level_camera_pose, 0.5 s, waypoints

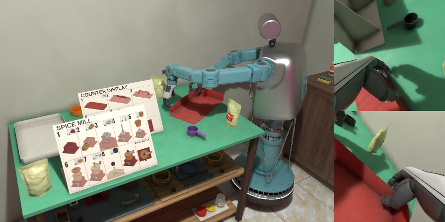R 212 901 1865, -9 99 6, -82 -10 56, 26, tips 15 26 124, 21 67 125, 4 66 126. L 45 875 1674, 30 85 43, 48 -53 70, 52, tips 15 -14 124, 21 -80 125, 4 -80 125. Base. Camera 936, 1 49 87, 100 -2 0
R553725716491599506418490556026t500500500i500500500m500500500 L511719669530585543548447570052t500500500i500500500m500500500 B500500500

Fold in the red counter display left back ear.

R553725716491599506418490557011t500507500i500493500m500490500 L511719668530585543549447569052t500501500
